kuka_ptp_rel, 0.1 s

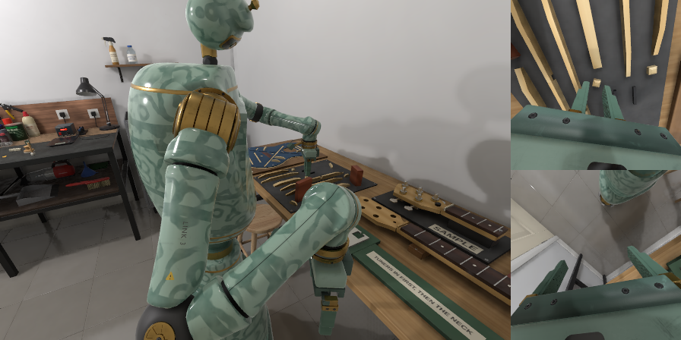R joints -16 39 18 142 155 165 138, 242 -361 86, -1 1 -100, 18 98 1, 110. L joints 53 56 -66 108 97 -103 74, 417 289 38, 0 0 -100, 11 99 0, 25. Torso joints 383. Base. Camera 101 -662 511, 7 90 -42, 99 -10 -4

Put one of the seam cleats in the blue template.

L: PTP_REL {A1 -0.47, A2 -0.17, A3 -0.03, A4 -0.41, A5 -0.68, A6 0.59, A7 -0.46}
